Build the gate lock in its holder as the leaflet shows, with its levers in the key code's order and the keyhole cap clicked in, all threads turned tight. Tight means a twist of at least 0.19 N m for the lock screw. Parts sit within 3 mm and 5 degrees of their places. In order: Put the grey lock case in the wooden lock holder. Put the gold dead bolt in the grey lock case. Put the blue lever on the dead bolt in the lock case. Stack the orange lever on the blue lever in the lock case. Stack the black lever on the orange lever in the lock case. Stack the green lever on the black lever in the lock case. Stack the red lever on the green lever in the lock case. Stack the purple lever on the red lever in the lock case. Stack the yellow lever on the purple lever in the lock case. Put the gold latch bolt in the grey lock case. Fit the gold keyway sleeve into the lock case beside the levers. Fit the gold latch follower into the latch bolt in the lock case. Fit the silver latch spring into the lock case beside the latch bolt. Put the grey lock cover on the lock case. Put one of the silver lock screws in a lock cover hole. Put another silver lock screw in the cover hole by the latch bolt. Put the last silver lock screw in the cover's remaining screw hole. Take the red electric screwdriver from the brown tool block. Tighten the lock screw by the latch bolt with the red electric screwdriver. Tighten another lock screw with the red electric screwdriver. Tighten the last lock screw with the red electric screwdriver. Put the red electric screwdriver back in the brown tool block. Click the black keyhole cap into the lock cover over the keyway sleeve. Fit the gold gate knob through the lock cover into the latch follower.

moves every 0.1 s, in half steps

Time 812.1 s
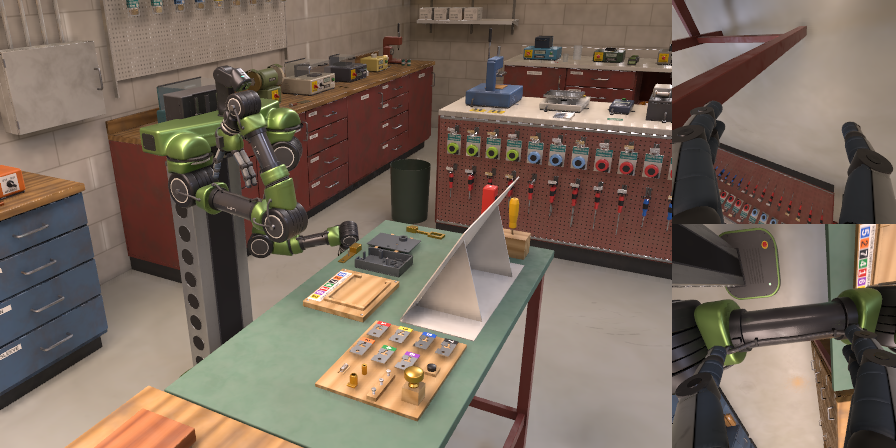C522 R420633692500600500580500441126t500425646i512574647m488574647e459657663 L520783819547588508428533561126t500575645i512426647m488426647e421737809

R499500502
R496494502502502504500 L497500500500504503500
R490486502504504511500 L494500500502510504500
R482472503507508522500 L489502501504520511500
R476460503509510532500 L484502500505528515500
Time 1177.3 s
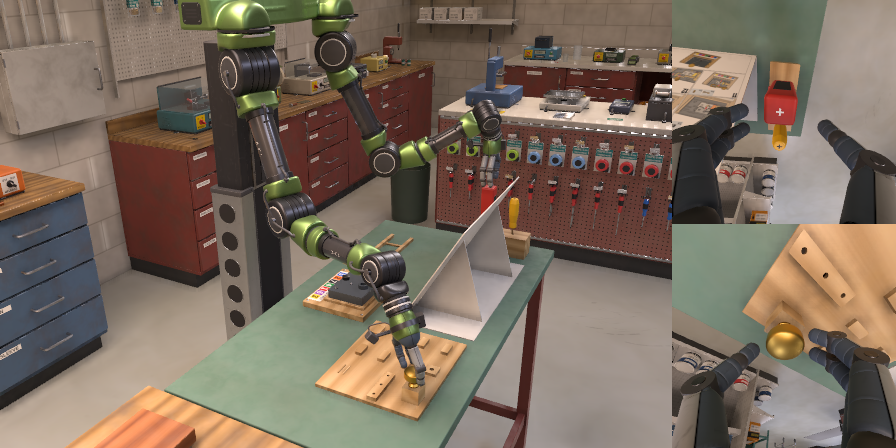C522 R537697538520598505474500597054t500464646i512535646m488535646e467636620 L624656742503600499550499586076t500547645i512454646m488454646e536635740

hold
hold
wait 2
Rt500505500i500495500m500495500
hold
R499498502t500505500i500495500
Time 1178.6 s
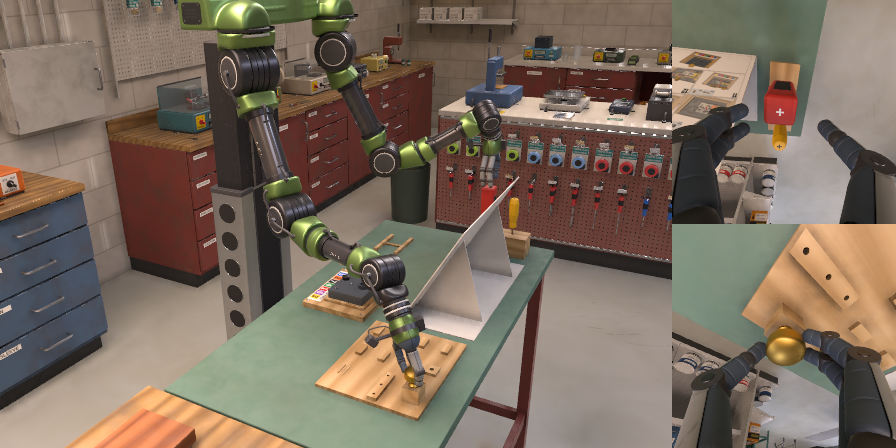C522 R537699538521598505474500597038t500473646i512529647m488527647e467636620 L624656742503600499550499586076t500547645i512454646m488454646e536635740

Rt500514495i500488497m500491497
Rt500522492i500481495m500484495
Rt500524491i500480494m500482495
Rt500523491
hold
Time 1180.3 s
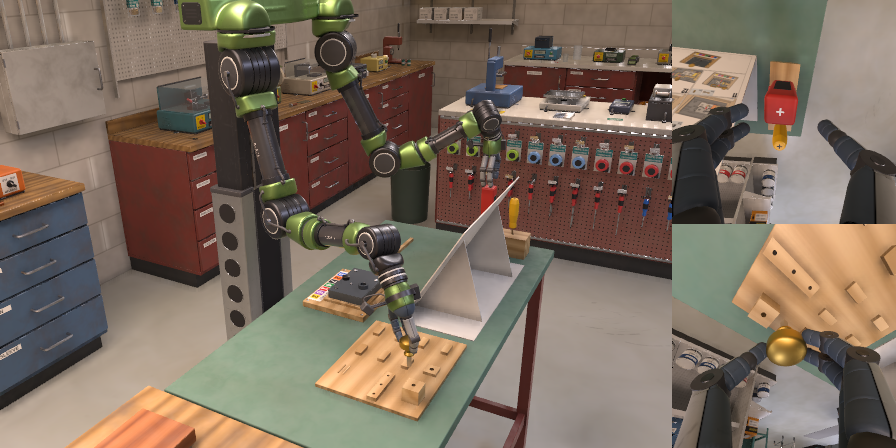C522 R535684549520598505474501597034t500476645i512527647m488526646e462640628 L624656742503600499550499586076t500547645i512454646m488454646e536636740

R470490641
R470492644500502500500
R470492644
R468492645
R468492642
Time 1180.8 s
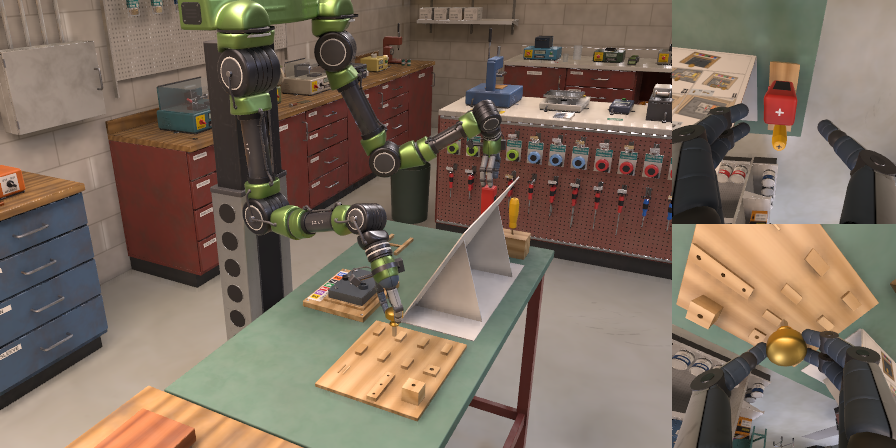C522 R529682578520598504476501597034t500476645i512527647m488526646e447644647 L624656742503600499550499586076t500547645i512454646m488454646e536635740

R468492642
R468492642503502500500
R468492642
R468492642
R468492642
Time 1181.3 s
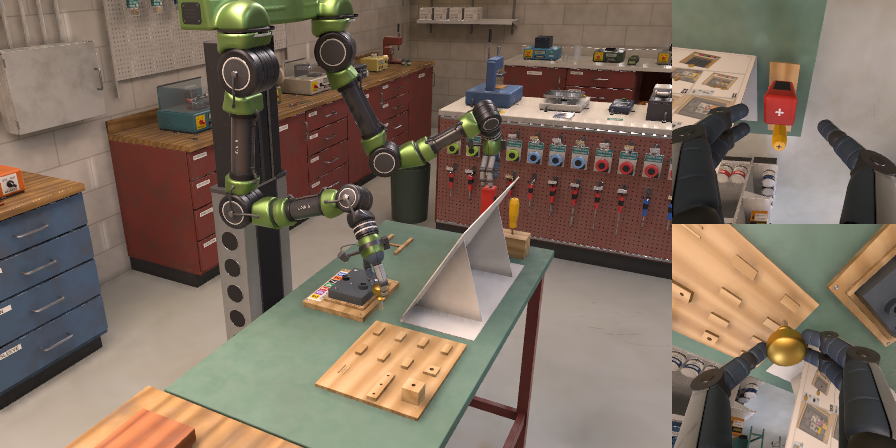C522 R523681607520598504477501597034t500476645i512527647m488526646e429642655 L624656742503600499550499586076t500547645i512454646m488454646e536635740

R468492642500502500500
R470492644
R470494644
R470494641
R470496634503500500500
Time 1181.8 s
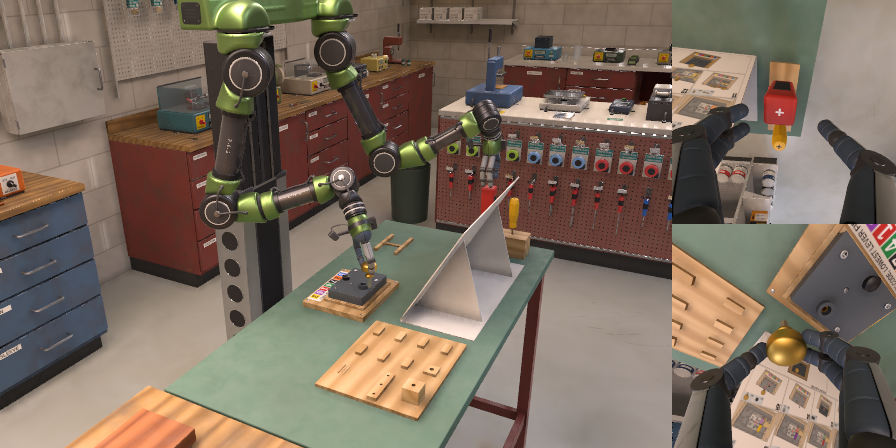C522 R517679636520598503478502598034t500476645i512527647m488526646e416640648 L624656742503600499550499586076t500547645i512454646m488454646e536635740

R476510606
R484526573
R490530539
R494524519
R496518507
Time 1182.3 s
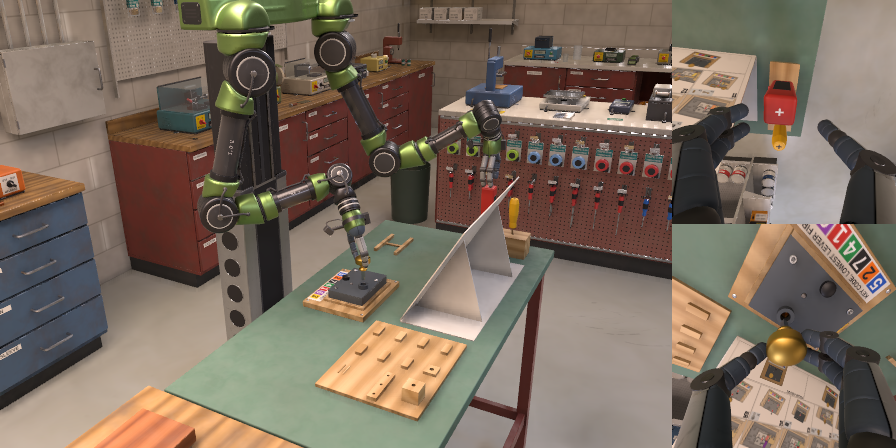C522 R514683651521598504478501598034t500476645i512527647m488526646e416639641 L625656742503600499550499586076t500547645i512454646m488454646e536635740

R497514503
hold
Rt500521493
hold
hold
hold
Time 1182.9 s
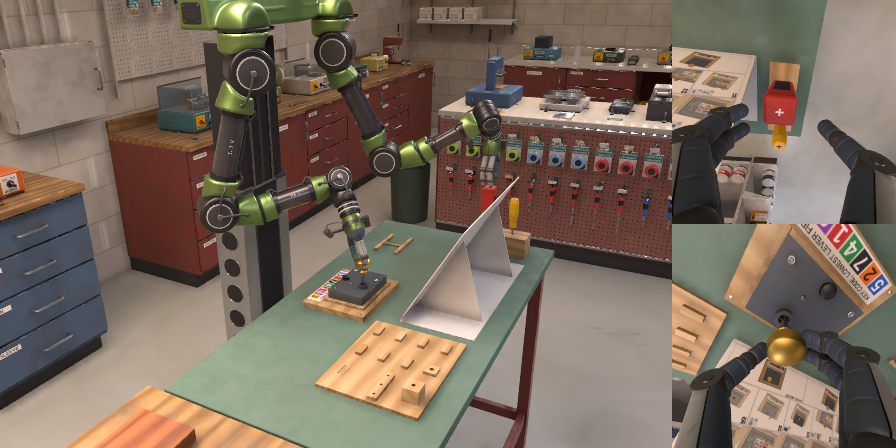C522 R514685651520598504478500598034t500475645i512527647m488526646e416639641 L625656742503600499550499586076t500547645i512454646m488454646e536635740

hold
hold
R496498499500502500500
R494498498500502503500
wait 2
R497502500
R497506500
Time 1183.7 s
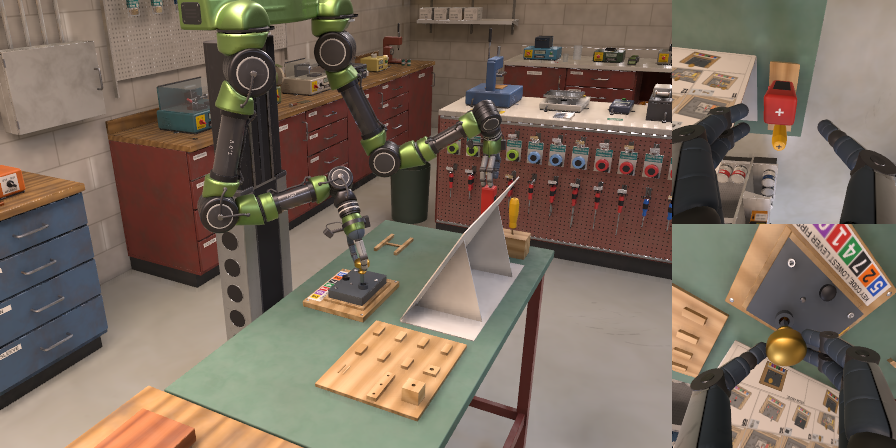C522 R513685651519598504479500598034t500475645i512527647m488526646e416639641 L625656742503600499550499586076t500547645i512454646m488454646e536635740

R497512500
R497518500
R497522500
R497524500
R497526500
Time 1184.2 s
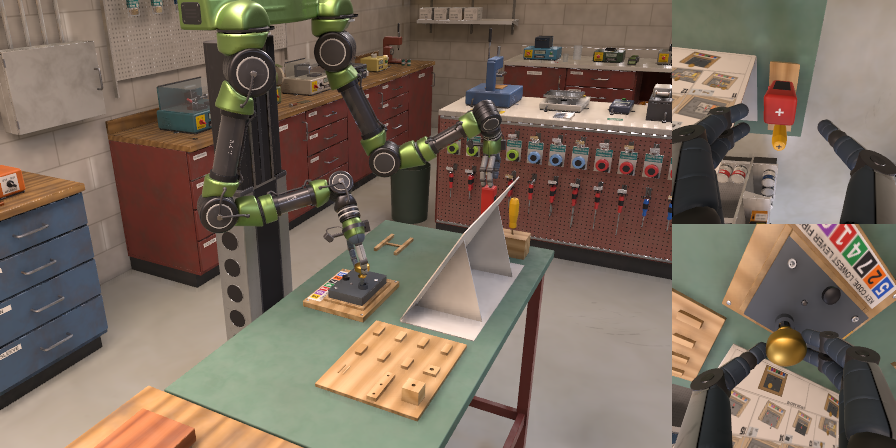C522 R513689651519598504479500598034t500475645i512527647m488526646e416639641 L625656742503600499550499586076t500547645i512454646m488454646e536635740

R497526500
R494530500
R494534500t500523491i500481495m500483495
hold
R498512499t500517493i500488496m500486496
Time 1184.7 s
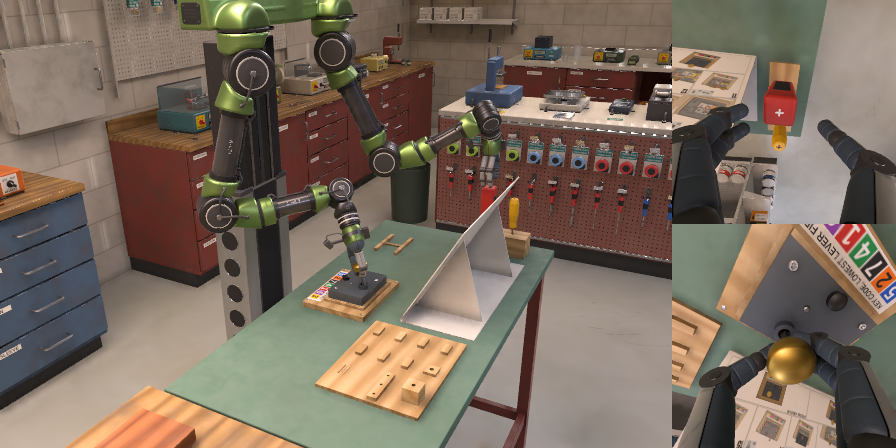C522 R513694651519598504479500598010t500489640i512515644m488516643e416639641 L625656742503600499550499586076t500547645i512454646m488454646e536635740

Rt500512496i500488496m500489497
hold
R499498502i500487496m500489497
R499498502
hold
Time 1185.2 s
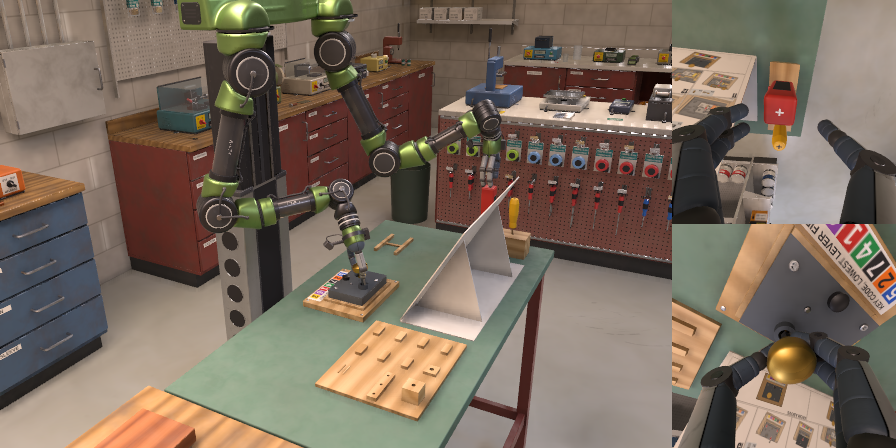C522 R513694651519598504479500598009t500489641i512515644m488516644e416639641 L624656742503600499550499586076t500547645i512454646m488454646e536635740

hold
hold
R498496499
R498492499502500501500
R501488498503500505500
R503486497502500510500
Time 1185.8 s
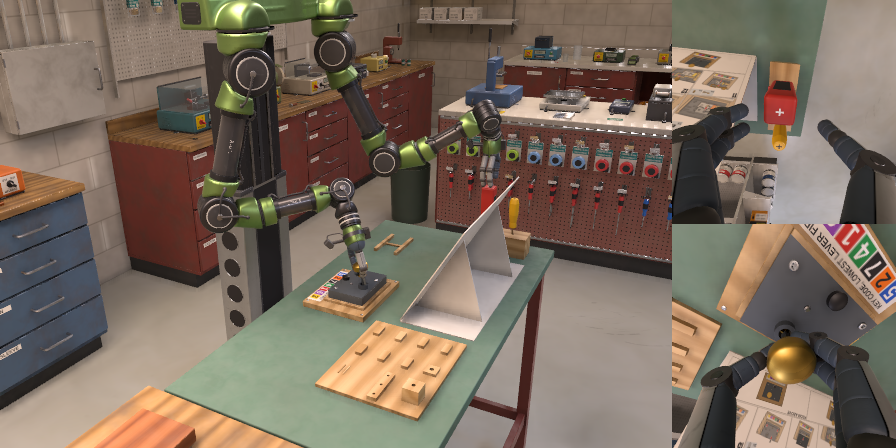C522 R513693651517598505479499598009t500489641i512515644m488516644e416639642 L624656742503600499550499586076t500547645i512454646m488454646e536635740

R504486495502502513500
R505486497504502514500
R503486497504502514500
R503486497504502514500
R503490497
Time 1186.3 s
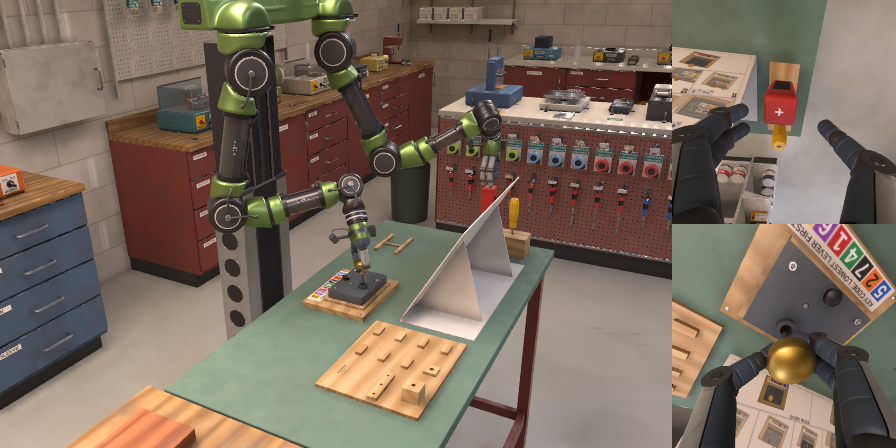C522 R514691650508599507480494598009t500489641i512515644m488515644e422641644 L625656742503600499550499586076t500547645i512454646m488454646e536635740

R500492497502500507500
hold
R498496499500500503500
hold
hold
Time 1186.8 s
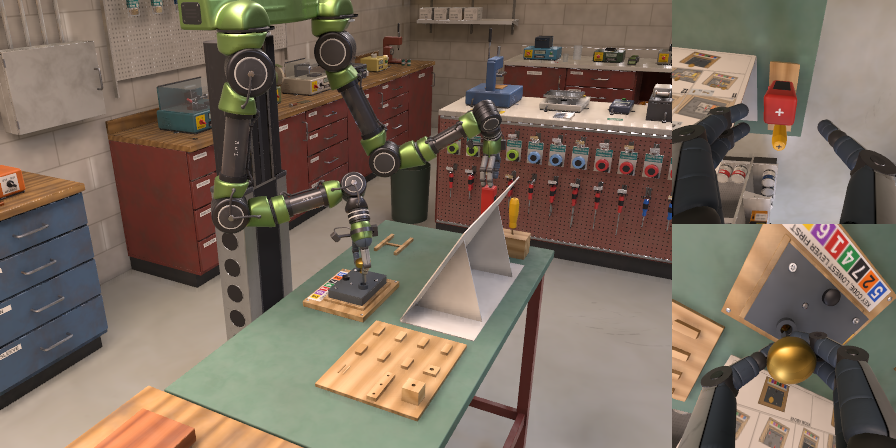C522 R514690650505600508481493598009t500489641i512515644m488515644e424642645 L625656742503600499550499586076t500547645i512454646m488454646e536635740

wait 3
R497500500500496500500
R496500502502490501500
R496500502502486501500
R496500502503484503500
R497500500503484503500
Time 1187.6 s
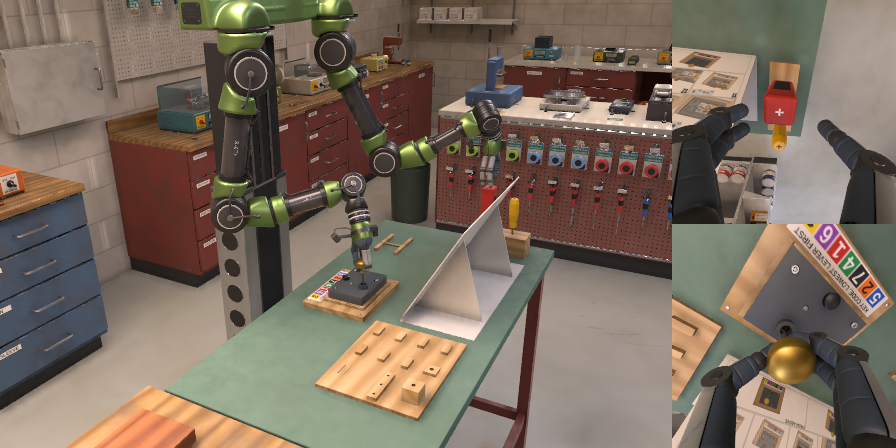C522 R514690650504600509474493596009t500489641i512515644m488515644e423641645 L625656742503600499550499586076t500547645i512454646m488454646e536635740

R497500500503484503500
R497504500503488500500
R497510500
R497514500
R497514500
